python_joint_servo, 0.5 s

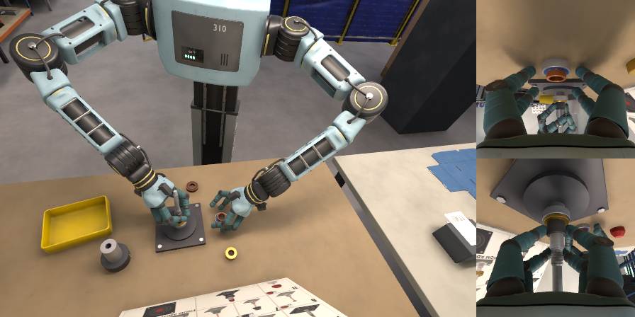R joints 80 32 -112 93 -86 24 69, 487 11 923, 17 62 -76, -96 27 0, 22, tips 18 -18 131, 19 20 131, -19 7 127, -19 -7 127. L joints 72 53 -113 101 -76 21 43, 440 111 876, 16 -62 -77, 97 26 -1, 57, tips 19 36 130, 19 -37 131, -19 -36 131, -19 35 131. Torso joints 800. Base. Camera 814 144 1544, -69 0 -73, -12 99 11
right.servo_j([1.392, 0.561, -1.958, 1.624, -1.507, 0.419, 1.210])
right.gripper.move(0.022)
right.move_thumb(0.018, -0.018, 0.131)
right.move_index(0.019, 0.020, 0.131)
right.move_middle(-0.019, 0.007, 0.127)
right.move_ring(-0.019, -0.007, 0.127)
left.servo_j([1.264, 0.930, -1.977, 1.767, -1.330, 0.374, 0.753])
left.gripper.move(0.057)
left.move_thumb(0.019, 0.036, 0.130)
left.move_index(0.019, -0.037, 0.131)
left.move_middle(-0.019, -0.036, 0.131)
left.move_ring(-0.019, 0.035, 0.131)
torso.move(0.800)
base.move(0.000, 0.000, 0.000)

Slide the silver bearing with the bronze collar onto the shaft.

right.gripper.move(0.040)
right.move_thumb(0.018, -0.030, 0.131)
right.move_index(0.019, 0.031, 0.132)
right.move_middle(-0.019, 0.022, 0.129)
right.move_ring(-0.019, -0.023, 0.129)
left.servo_j([1.263, 0.930, -1.977, 1.766, -1.328, 0.375, 0.751])
left.gripper.move(0.022)
left.move_thumb(0.019, 0.016, 0.128)
left.move_index(0.019, -0.009, 0.125)
left.move_middle(-0.019, -0.008, 0.125)
left.move_ring(-0.019, 0.008, 0.125)
